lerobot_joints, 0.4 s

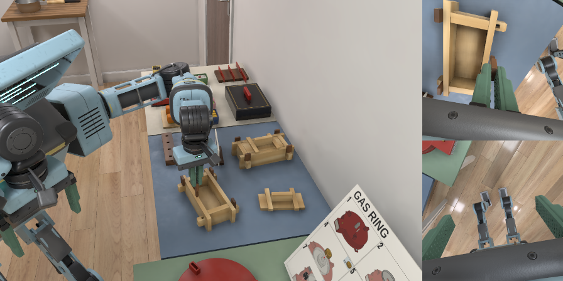R joints 144 19 -69 93 -64 115 -97, 426 -68 350, 0 0 -100, 0 -100 0, 110. L joints -46 110 89 117 99 -98 16, 437 351 149, -1 0 -100, -53 -85 0, 7. Torso joints 347. Base. Camera 930 -270 878, -46 65 -60, 82 58 0
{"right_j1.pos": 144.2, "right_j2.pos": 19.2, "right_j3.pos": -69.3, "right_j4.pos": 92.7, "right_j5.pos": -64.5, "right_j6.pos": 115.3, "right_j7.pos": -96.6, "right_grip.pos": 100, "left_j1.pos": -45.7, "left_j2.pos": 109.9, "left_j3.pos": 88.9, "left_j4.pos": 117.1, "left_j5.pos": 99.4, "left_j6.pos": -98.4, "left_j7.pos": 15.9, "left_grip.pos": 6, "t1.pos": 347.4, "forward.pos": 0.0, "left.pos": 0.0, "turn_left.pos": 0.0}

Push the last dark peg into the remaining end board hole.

{"right_j1.pos": 144.2, "right_j2.pos": 19.2, "right_j3.pos": -69.3, "right_j4.pos": 92.8, "right_j5.pos": -64.5, "right_j6.pos": 115.3, "right_j7.pos": -96.6, "right_grip.pos": 100, "left_j1.pos": -48.3, "left_j2.pos": 116.2, "left_j3.pos": 85.2, "left_j4.pos": 112.4, "left_j5.pos": 95.8, "left_j6.pos": -92.5, "left_j7.pos": 18.3, "left_grip.pos": 0, "t1.pos": 347.4, "forward.pos": -0.1, "left.pos": 0.1, "turn_left.pos": 0.0}
